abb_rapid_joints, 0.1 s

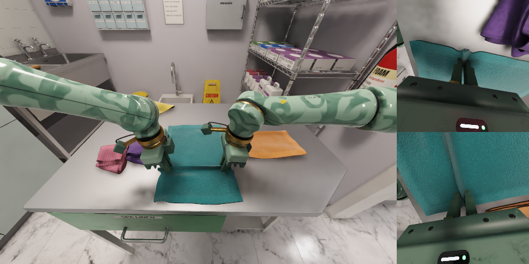R joints 119 32 -104 112 -106 85 -38, 487 -85 858, 1 14 -99, 100 1 1, 12. L joints 137 29 -126 114 129 -62 -3, 481 98 858, 0 -17 -98, 100 2 0, 6. Torso joints 181. Base. Head 0 40. Camera 226 0 1222, 77 0 -64, 0 -100 0
T_ROB_R: MoveAbsJ [118.7,32.5,-103.5,111.6,-106.0,85.1,-38.5], vmax, fine, tool0;
T_ROB_R: g_MoveTo 11.6;
T_ROB_L: MoveAbsJ [137.1,29.0,-126.3,113.9,129.4,-61.9,-2.9], vmax, fine, tool0;
T_ROB_L: g_MoveTo 6.4;
Set_torso [180.7];
Set_base [0.0,0.0,0.0];
Set_head [0.0,39.9];

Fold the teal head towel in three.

T_ROB_R: MoveAbsJ [118.7,32.5,-103.6,111.7,-106.1,85.1,-38.4], vmax, fine, tool0;
T_ROB_R: g_MoveTo 15.2;
T_ROB_L: MoveAbsJ [137.1,29.0,-126.3,114.0,129.3,-61.9,-2.8], vmax, fine, tool0;
T_ROB_L: g_MoveTo 12.0;
Set_base [0.2,0.1,0.0];
